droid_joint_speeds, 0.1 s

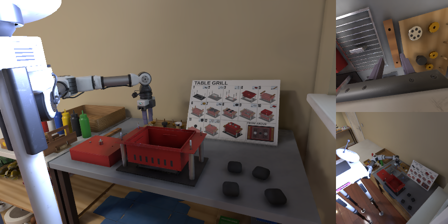R joints -41 90 91 92 90 89 39, 788 -46 77, 0 0 -100, 100 0 0, 44. Torso joints 623. Base. Camera -128 -604 423, 87 41 -28, 41 -91 -6

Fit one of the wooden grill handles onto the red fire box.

[0.01, -0.05, 0.05, -0.07, 0.05, -0.05, 0.06, 0.60, 0.000, 0.000, 0.000, 0.00]
